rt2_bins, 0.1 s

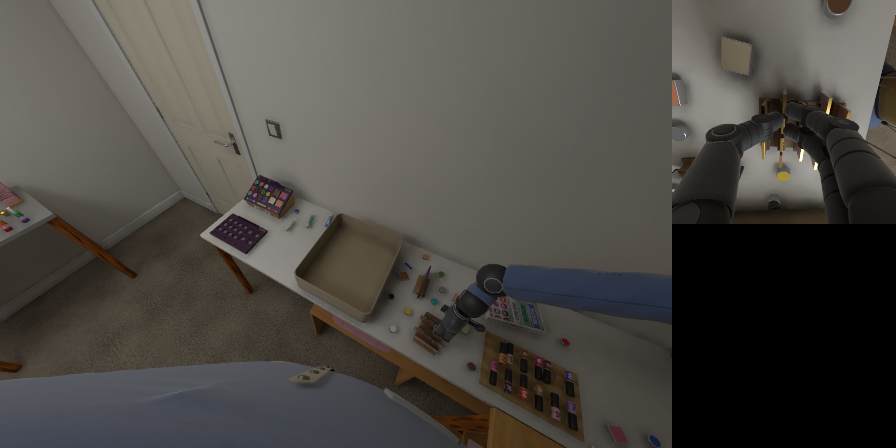R 506 -283 45, 1 0 -100, -95 30 -1, 0, tips 0 -12 176, 15 9 178, -15 9 178. Base. Camera 130 17 967, 61 22 -76, 33 -95 -1

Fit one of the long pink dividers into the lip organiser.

0 128 128 129 128 128 128 255 128 128 128 128 127 127 128 128 128 128 128 128
